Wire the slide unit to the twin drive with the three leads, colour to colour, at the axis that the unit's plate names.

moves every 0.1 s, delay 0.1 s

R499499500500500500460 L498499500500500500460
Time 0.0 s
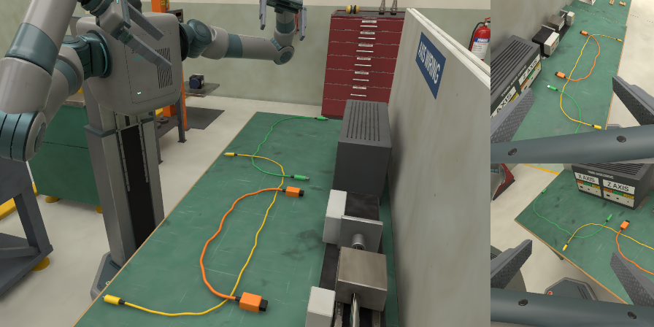C527 R451543487559566548528539412128e396562401 L533542564495561421405474485128e540572662

R506503498500501501460 L503501501501497500460
R518509493499504501460 L510505503502494501460
R533517488499507502460 L519509505504489501460
R546523484499509503462 L526512507504484502460
R553528482499511504500 L531514508504481502484
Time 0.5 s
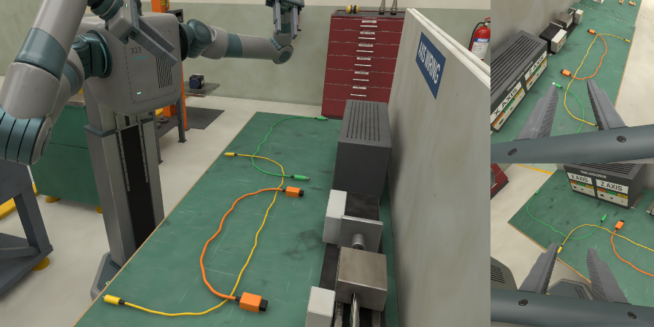C527 R459547484560567544523539411034e398564402 L538544565501564423407473476037e539572663

R557532481498512504500 L534515509504479501500
R557534482498514503500 L535515509503479501500
R557536483498514503500 L535515509503478500500
R554537485498514502500 L533514509501479500500
R550537487498514502500 L530513508500480500500
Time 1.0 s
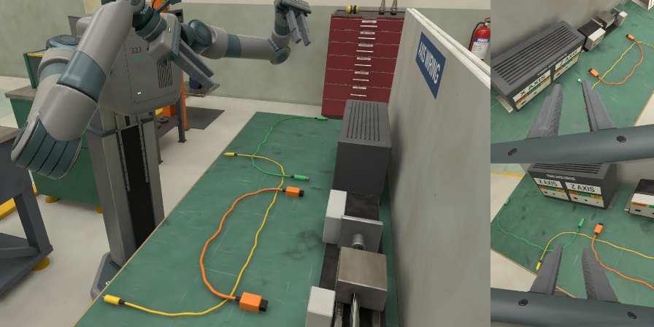C527 R483561477562572533505538408033e408572405 L553551568522567430419473448032e536573666

R541532490498512501500 L524511507500484500500
R531524492499509501500 L518508505500487499500
R519515494499506500500 L511504504500492499500
hold
hold
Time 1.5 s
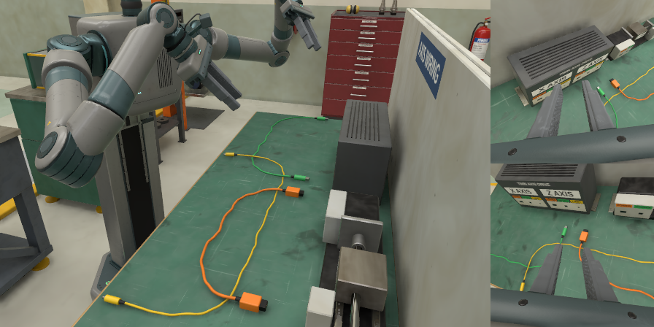C527 R499572473564574523491537407033e416580410 L562555571536567435431473433032e535576666

hold
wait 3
R498499500 L497498499
hold
hold
hold
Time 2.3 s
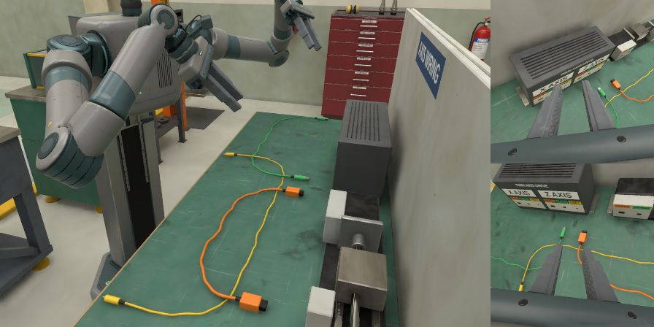C527 R499573473564573522490536407033e416580410 L563555571536567435431473433032e535576667

R498498499500501500500 L498499501
R498498497499504500500 L501502504501498500500
R499498494498508500500 L504506507503497500500
R500497491496513500500e506485498 L507510511505495500500
R500497489495516500500e504474495 L509513514506494499500e494498508
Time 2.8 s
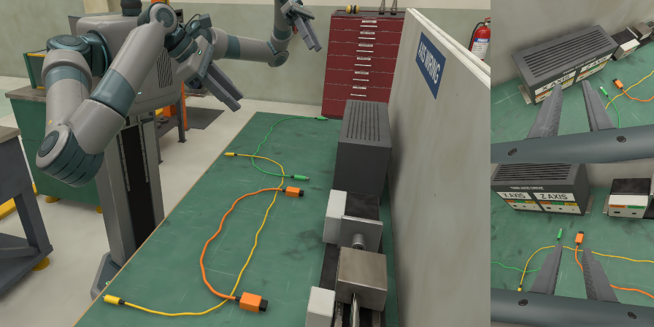C527 R499572472565574517485535408033e416579410 L564556572538568437433474431032e535576667

R500496487494519499500e503466494 L510514516506494499500e491496512
R500496486494520498500e503463494 L510514517506494499500e491497510
R499496487494519497500e502463495 L509512515506494499500
R500496488495517497500e502466496 L508511512505495499500
R499497490496513497500e502474498 L506509509504496499500
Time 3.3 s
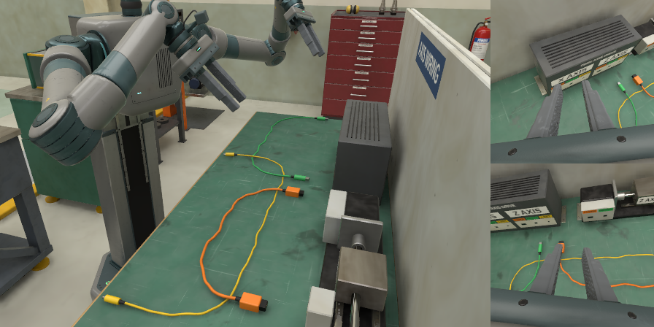C527 R500571467568573493461528412033e418566407 L568562579544573447439481423032e532576670

R499497492497509498500e501482498 L504506507503497499500
R498498496499505498500e500489500 L501503504502498500500
hold
R498499500500501500500
hold
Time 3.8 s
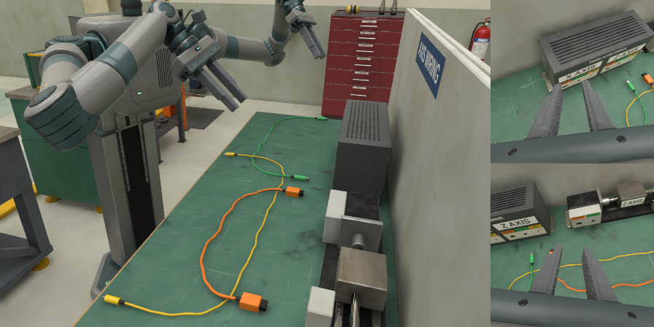C527 R500571464569570483452527416033e418558407 L570565581545574451441484421032e531576671

hold
hold
B500498504
B501493516
B503486532
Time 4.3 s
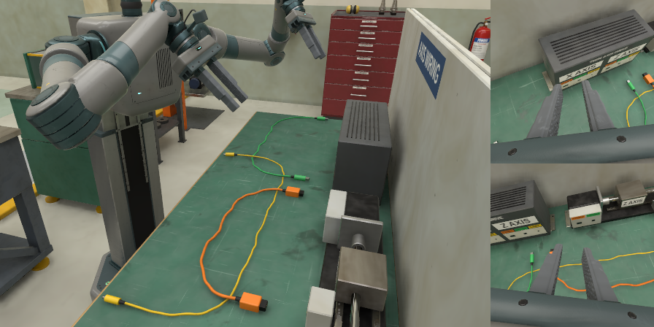C527 R501571465569571484453526416033e419557407 L570565582546575452442484420032e531576671

B505479546
B507473557
B508470565
B508470567
B507471564
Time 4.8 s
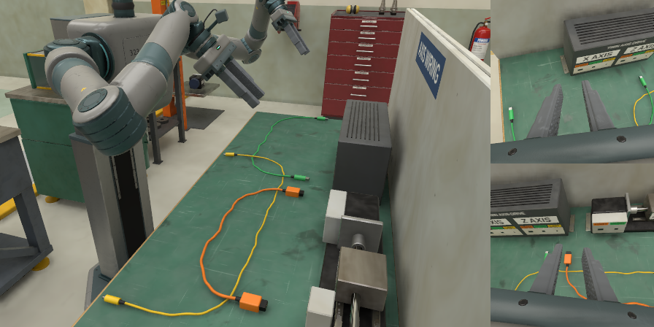C527 R513571473571571498471527408033e442558401 L557564602555574462459484410032e504576681

L499500502 B506475557
B505480545
B503487530
B501494514
hold
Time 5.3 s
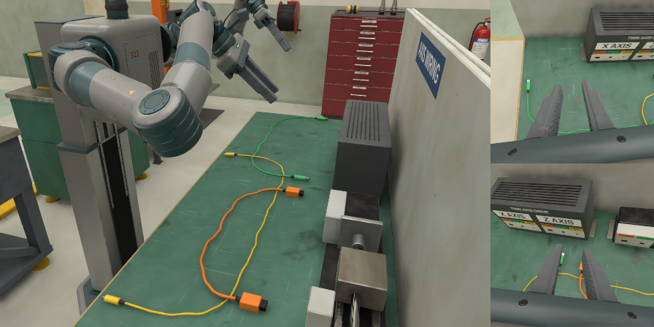C527 R523571483570571510486526405033e468557400 L544565618560574472475484405032e476577686

hold
hold
hold
hold
R503507502499500501500e502497502 L506508500e492498504
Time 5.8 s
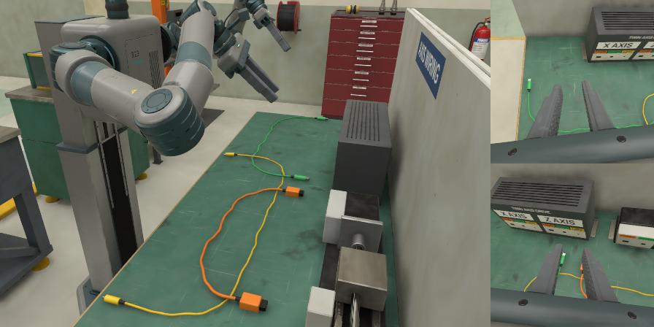C527 R523571483570571510486526404033e469557400 L544565618560574472475484405032e475577687

R508516507498500503500e505494505 L514519503501499501500e491502504
R514527513497501505500e511499511 L524533506501498502500e492510501
R517535515497501506500e516509518 L530540507501498502500
R516542518496501507500e520517523 L535546507501498502500
R513546518496501508500e520520526 L536548508501497502500
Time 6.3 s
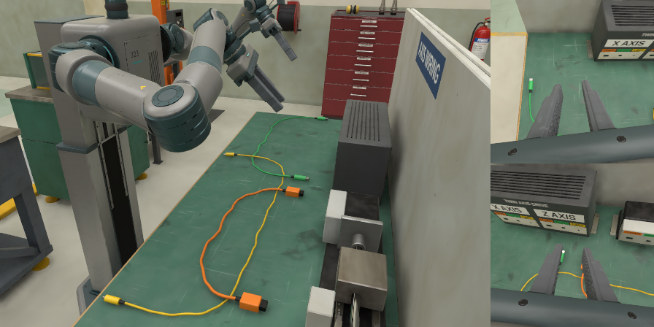C527 R528580488566575506484522404033e472557403 L553576620559576473477484404032e472579687

R508548518495502508500e520521527 L537548508501497502500
R504550518495502508500e518523526 L536549508502497502500
R504550518495501508500 L536550509502497502500
R507550518495501508500 L535550511502497502500
R510549518495501508500 L532551515503496504500
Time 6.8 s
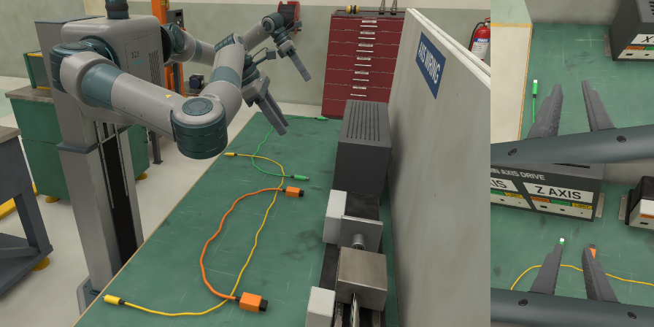C527 R532602496556583499480513403033e480566414 L570598624557579477482485403032e473586685

R511549518495502507500 L528552519505496505500
R512548517496501507500 L522552525507495506500
R512547515496501506500 L517552530508494507500
R512542513497501505500 L511548531509493507500e508512490
R510537510497501505500 L508543530509494507500
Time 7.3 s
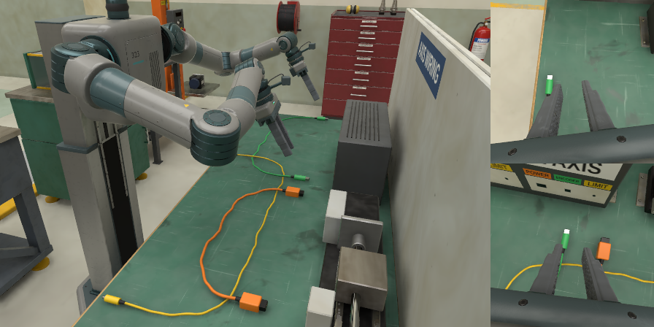C527 R538623503546589492477503403033e486576426 L581621634550586488489492401032e476591681

R508528507 L505534524507495506500
R506520505499500502500 L504524518505496504500
R503511503 L501513510503498502500
L499505504502499501500
R499500499
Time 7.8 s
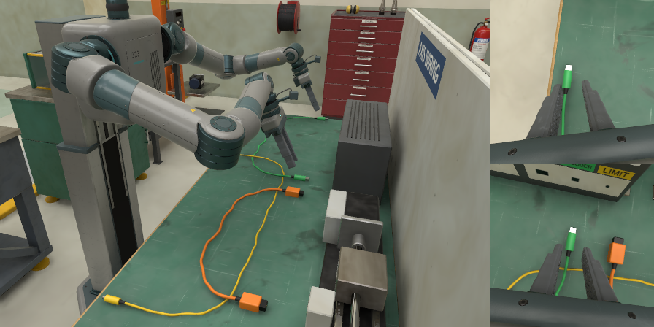C527 R541633506542590490476500403033e488582432 L583633642544590497495499400032e478594678

hold
L499498499
hold
R501503500500501500500 L500500501500502500500
R504509500500503500500 L502503502500507500500
R507515500500504500500 L504506504500512500500
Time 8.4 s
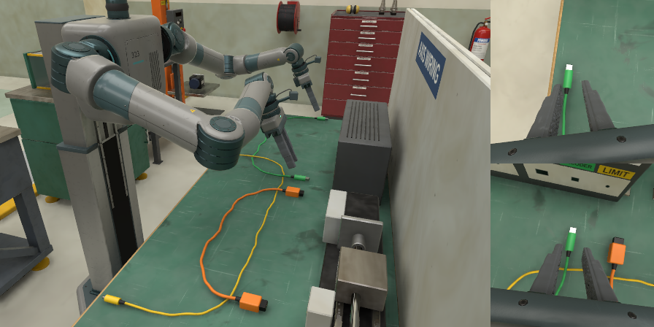C527 R541634506542590490476500403033e487582432 L583633642544590498495500400032e478594678

R509518499500504500500 L506509506500517500500
R509520499500503500500 L507514505500517499500
R509520498 L509519503500514499500
R508518497e499505502 L510522500500509499500
R506514497 L510522498
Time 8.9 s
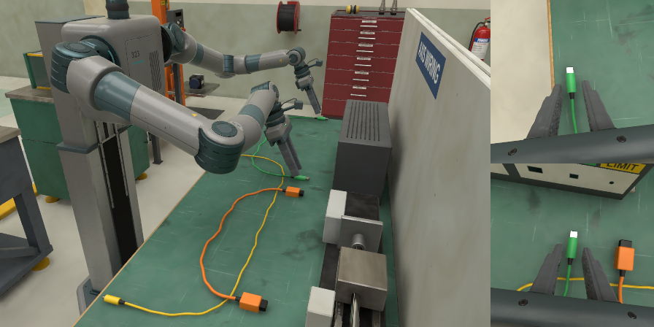C527 R545641506541590487471500404033e487586435 L586639644543590489475500403032e478594679

R504509497 L508517497
hold
hold
hold
hold
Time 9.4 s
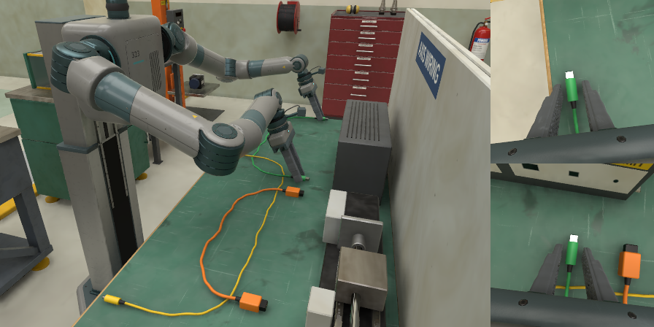C527 R548646505541590487471500404033e487587435 L590646644542590487471500404032e480597676

R499500500500500500468 L499499500500500500468
hold
hold
L499498499
hold
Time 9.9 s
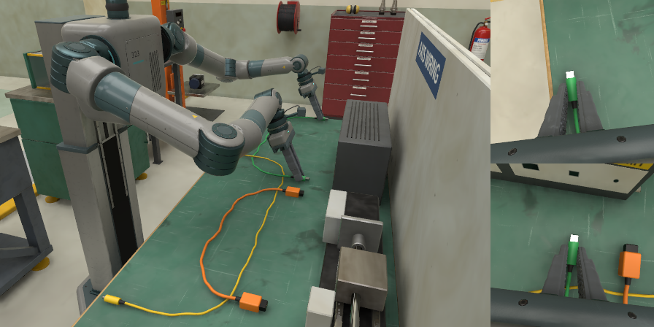C527 R548646505541590487471500404015e487587435 L590646644542590487471500404015e480597676

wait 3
L499498500
hold
hold
R499492500 L498484499
R499484499 L497471496
R498474496 L494462482
R497469491 L490462466e512497494
R495469482 L486470450e515505488
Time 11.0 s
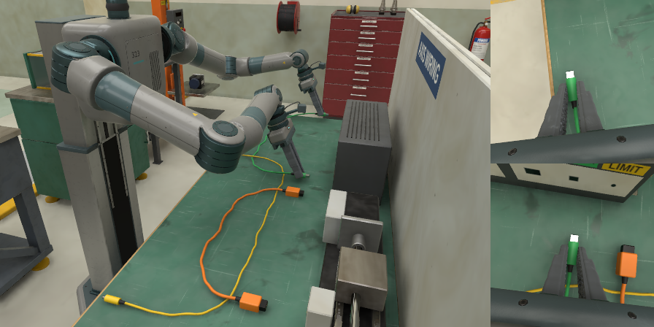C527 R547642505541590487471500404015e488585435 L589639642543590487471500404015e481594677

R493473473 L484477441e517511483
R491478465 L482483436e520514479
R491481461 L482485435500500500500
R489485459 L482486435
R490486459 L482486435
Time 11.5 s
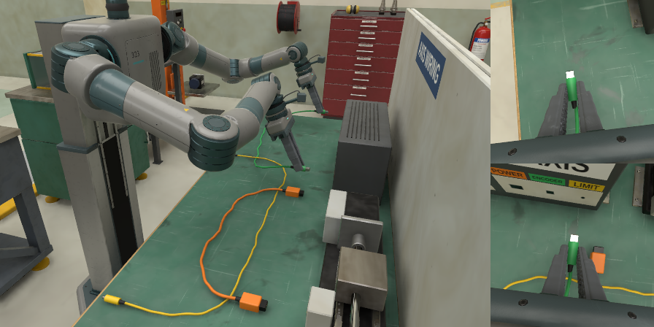C527 R545631494541590488471500404015e484579424 L583629619543590488471500404015e487598671

R490487458 L482487435500501500500
R490489458 L482488434
R489491457 L482490434501500500500e531506464
R489494457501501500500 L482492434e533497466
R489496457 L482494434e534487470
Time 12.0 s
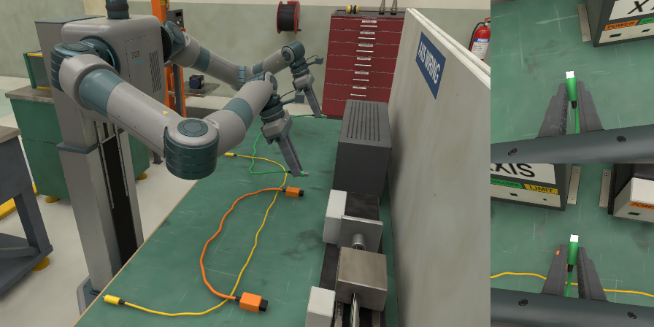C527 R541626476541590488471500404015e475575410 L576624591543590488471501404015e499603657

R489499457 L481496434e533486469
R489501457 L481498434e533484467
R489503457 L481500434e533483463
R489505457 L482502434e533483459
R490506457 L482503434500501500500e531486455
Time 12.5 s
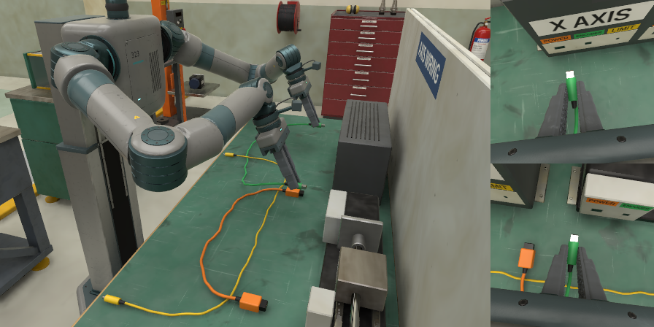C527 R537626458541590488470501404015e461574396 L568623563543590489471502404015e513597643

R490508458 L482505435e529486452
R491508458 L481507435e527485450
R497511462 L482508436500500500500e524487447
R504512467 L482508435e522486444
R511513476 L482508435e518489441
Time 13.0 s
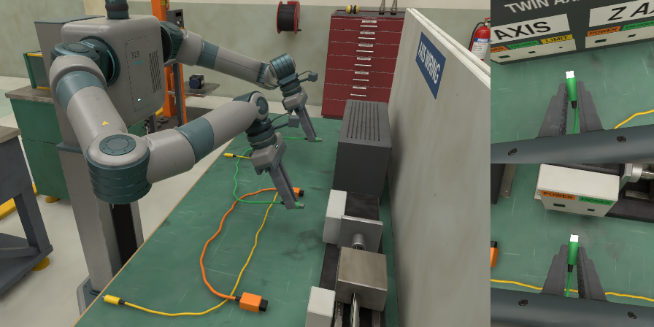C527 R533630440541590488470501404015e447574386 L561626535543590489471503404015e525591622

R515512484 L484509437e515488441
R515510491 L494512444e512486448
R512507495 L506515453e507491458
L515515469
L517513483
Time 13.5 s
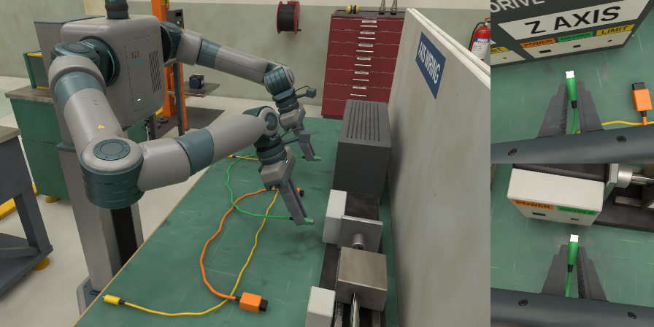C527 R539635432541591488470501404015e446575386 L557631509543590490471503404015e531585599

L513508494
R500498502
hold
hold
hold
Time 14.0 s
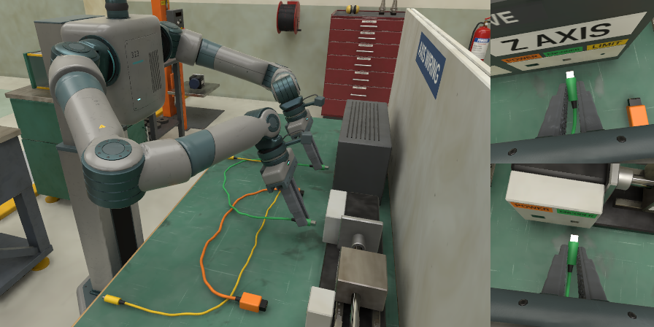C527 R540635432541590488470501404015e446575386 L562635504543590489471503404015e531586595

hold
hold
R500498502 L500500502
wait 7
R500499501501500499500 L501499501
R506499500505500498500 L506499500
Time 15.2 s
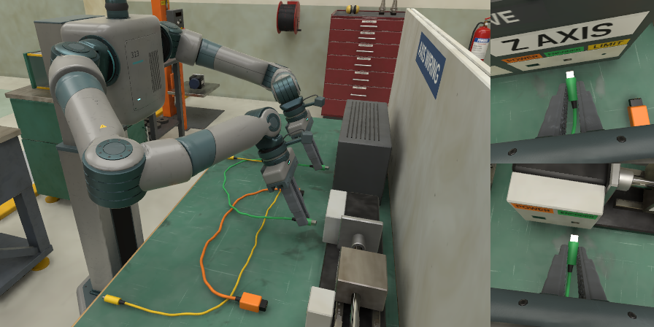C527 R540635432541590488470501404015e447575387 L562635504543590489471503404015e531586596

R511499499508500497500 L511499499501500500500
R513498498508500498500 L512498498
R510499498 L510498497
R508498499 L508498498
R506499500 L507499499
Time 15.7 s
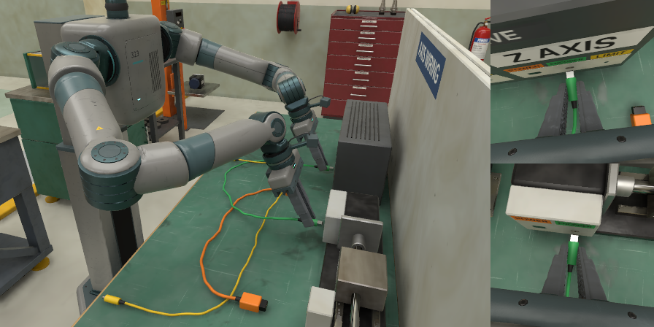C527 R544635432543590496470510405015e445576386 L566635503543590490471504404015e532585594

R506498500 L507499500
R507498499 L507499499
R508499499 L508499499
R510499498 L509499498
L508499498
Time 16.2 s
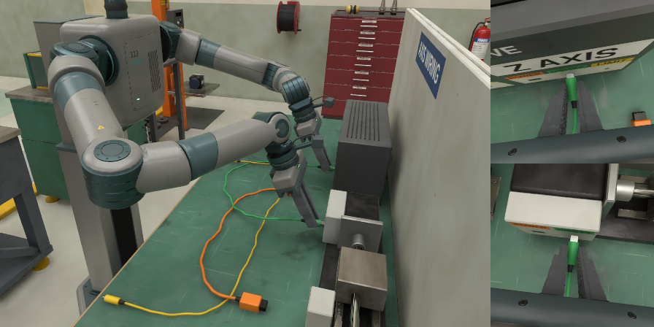C527 R546635431542591496470510405015e446576387 L568635503542590490471504405015e532585593

hold
R510499498499500497500 L508499498499500498500
R511499498 L509499498
L510499498
L510499498
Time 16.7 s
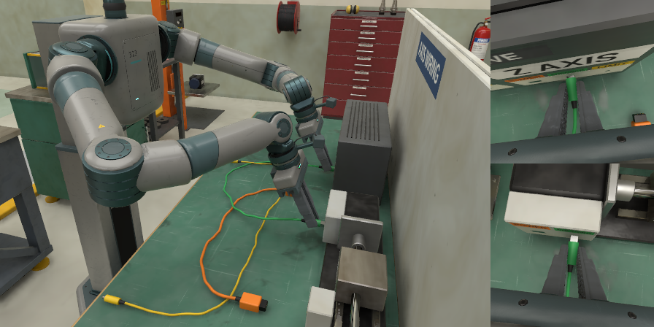C527 R546635431541591496471509405015e447576387 L569635502542590491471504404015e532585592

L509499498
L508499498
hold
R512499498
hold
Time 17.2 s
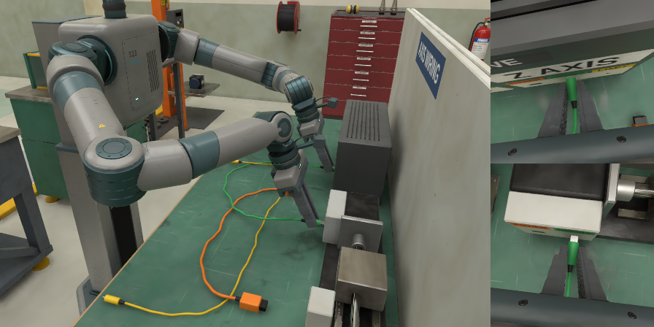C527 R546635431541591496471509405015e448576388 L570635502542590491471504404015e532584592

hold
R504499500 L503499500
R498499502 L499499502
R496499502 L498499502
hold
hold
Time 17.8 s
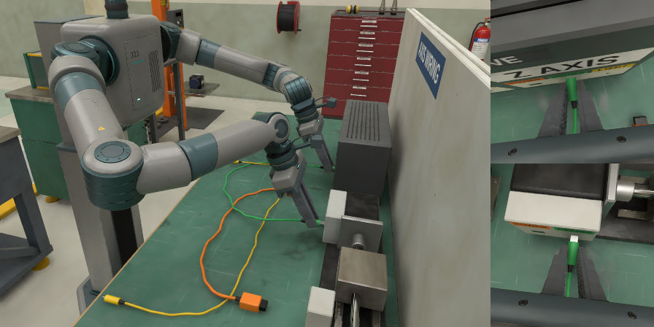C527 R546635431543590495471509405015e446576387 L570635502543590490471504404015e532585593

hold
R498498502
hold
R498498502
R497498502
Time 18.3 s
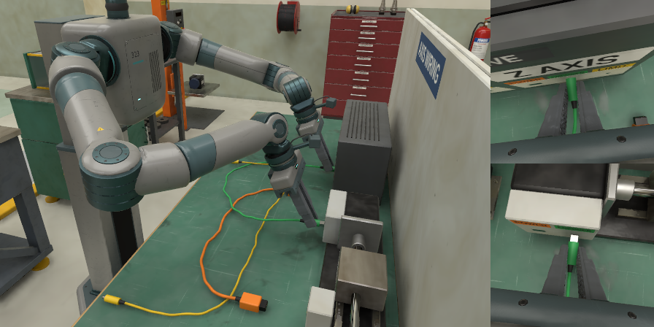C527 R545635431544590496471510405015e445576386 L570635502543590490471504405015e532585593

hold
hold
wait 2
R500499501498500501500
R502499500494500502500
R503498500492500502500
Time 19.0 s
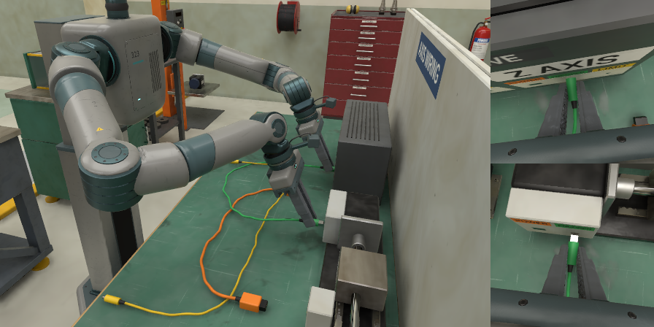C527 R544635432543590495471509405015e445576386 L570635502544589490471504404015e532585593

R504498500
R504498500
R504498500
R504498500
hold
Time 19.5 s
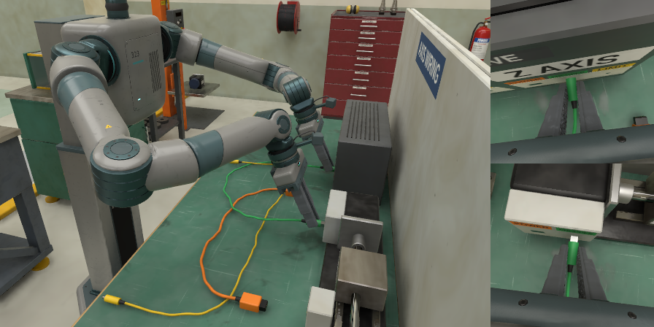C527 R546635431541590489471502404015e449576388 L570635502544589490470503405015e532585593

hold
hold
hold
R502498500
R505498500
R506498499
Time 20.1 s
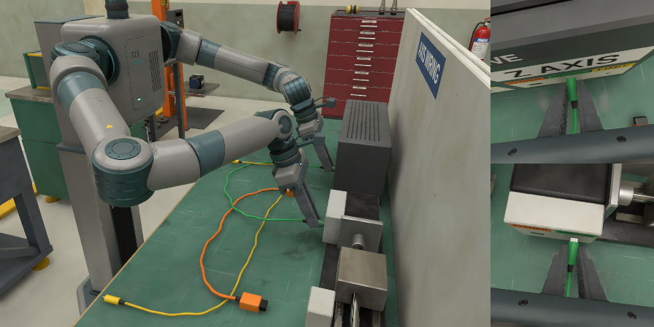C527 R547635431541590489471502404015e450576389 L570635502544589490471503405015e532585593

R507498499
R507498499
R507498499
R508498498
hold
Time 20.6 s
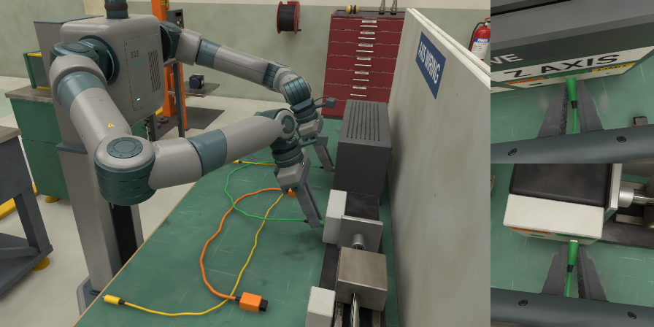C527 R548635431540591489471502404015e451575389 L570635502544589490471503404015e532585593

R506498499
R507498499
R508498499
R509498498
hold
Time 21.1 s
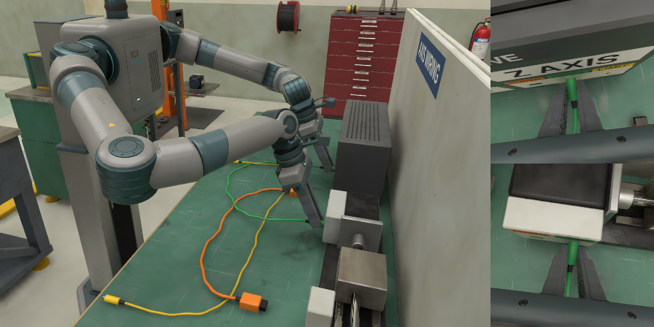C527 R548635430540591490471502404015e451575390 L570635502544589490471503405015e532585593

hold
hold
R505498499 L499498501
R501498500
R499498501 L498498502
R498498502 L497499502
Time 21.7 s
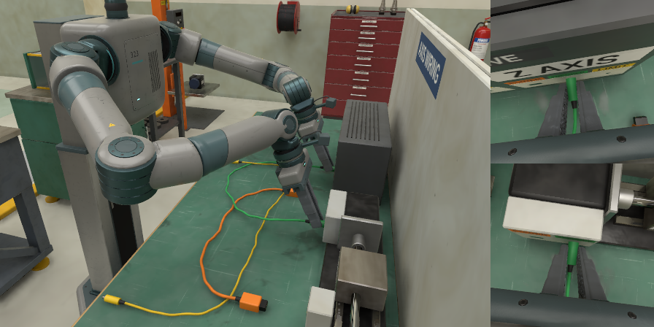C527 R548635430540591489471502404015e451575389 L570635502543590490471504405015e532585593

R498498502 L497499503
R498498502500500499517 L497499503500499500517
hold
hold
hold
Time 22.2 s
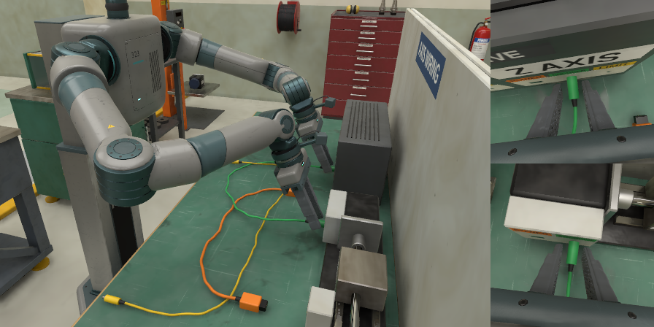C527 R548635431542590489471502404032e450576389 L569635503543590490471503404032e532585594

R498498501 L499498500
R491490503 L495493502
R481480504500500500513 L488487503
R469472496 L481480505
R461470484 L475476503500501500513
